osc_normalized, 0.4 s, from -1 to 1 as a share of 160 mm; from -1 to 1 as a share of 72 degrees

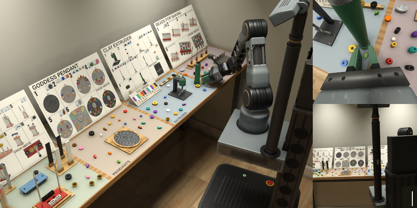R 399 -239 815, 80 21 -56, 25 -97 0, 21. Base. Camera -146 1538 1879, 36 -75 -56, -90 -43 0

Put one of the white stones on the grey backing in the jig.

[0.014, 0.013, -0.048, -0.006, -0.002, -0.002, 0.56, 0.000, 0.000, 0.000]
